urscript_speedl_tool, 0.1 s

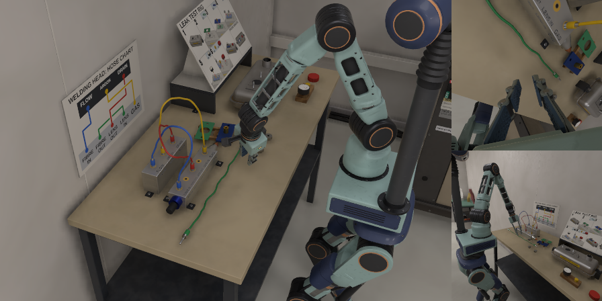R 79 1101 1326, -1 89 45, -57 -37 73, 28. Base. Camera 1204, 0 63 78, 100 0 0

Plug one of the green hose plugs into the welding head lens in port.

speedl(in_tool([-0.087, 0.094, 0.088, 0.05, -0.51, -0.82]), a=5)
rq_move(202)
set_base([0.000, 0.000, 0.00])
